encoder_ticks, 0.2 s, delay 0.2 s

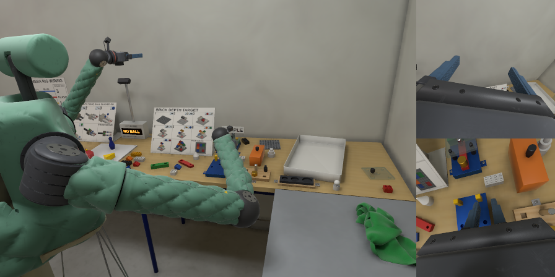R joints 61 15 -73 90 -138 61 29, 857 205 98, 48 46 -75, 69 -73 0, 25. L joints -5 68 51 137 -140 76 39, 547 633 628, 93 37 -7, 37 -93 -2, 110. Torso joints 704. Base. Camera 134 -950 767, 43 82 -39, 87 -49 -9
2742,2217,1220,3075,479,2736,2383,25,1986,2825,2632,3602,454,2914,2495,110,704,0,0,2048

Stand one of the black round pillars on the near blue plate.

2737,2321,1234,3156,523,2735,2358,31,1985,2824,2632,3601,454,2913,2494,110,704,0,0,2048
